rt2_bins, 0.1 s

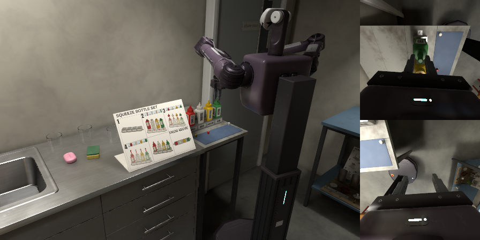R 403 -240 206, 0 0 -100, 26 -97 0, 64. L 542 11 186, -1 0 -100, -99 -17 1, 26. Base. Camera -947 912 751, 85 -36 -39, -38 -92 1

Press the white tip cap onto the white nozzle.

0 128 128 128 128 128 128 106 128 128 128 128 128 128 194 128 128 128
